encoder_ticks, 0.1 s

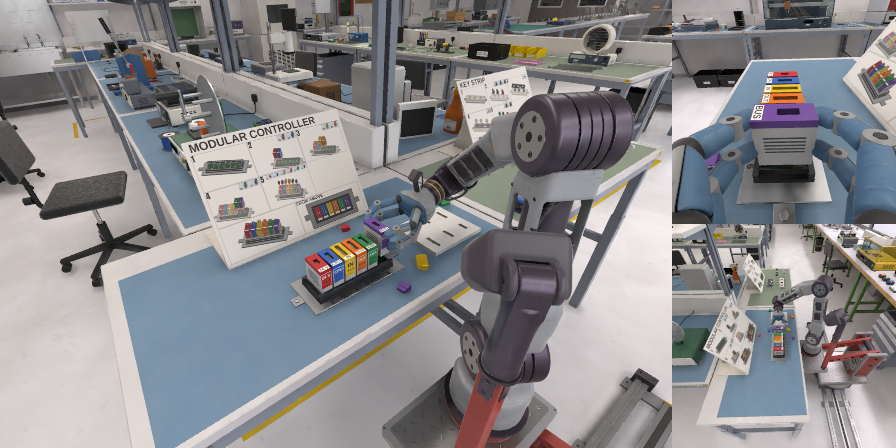R joints 31 -2 131 58 102 -47, 602 66 81, 0 96 -27, 100 0 0, 51, tips 18 -33 146, 18 34 146, -18 34 146, -18 -33 146. Torso joints 111. Base. Camera 137 493 520, 69 -46 -55, -57 -82 -4
2400,2025,3542,2706,3211,1512,51,18,-33,146,18,34,146,-18,34,146,-18,-33,146,111,0,0,2048

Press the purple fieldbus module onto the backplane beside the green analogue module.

2399,2024,3540,2704,3211,1515,36,18,-9,138,18,-2,133,-18,-3,133,-18,3,133,111,0,0,2048
